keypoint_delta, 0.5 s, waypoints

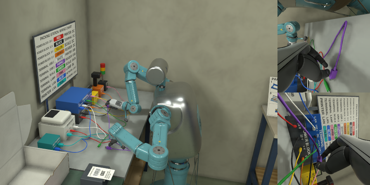R -179 879 1790, -54 49 68, -75 -64 -14, 5, tips 15 33 124, 16 60 126, 7 45 65. L -123 946 1413, -48 84 23, -43 0 -90, 0, tips 13 -36 123, 16 -57 124, 6 -44 72. Base. Camera 974, 2 40 92, 100 -4 0

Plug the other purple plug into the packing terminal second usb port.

R500500500496497499503503500t500508498i501493498m500500500 L501510489488494487484494489t503506503i499496502m500500499
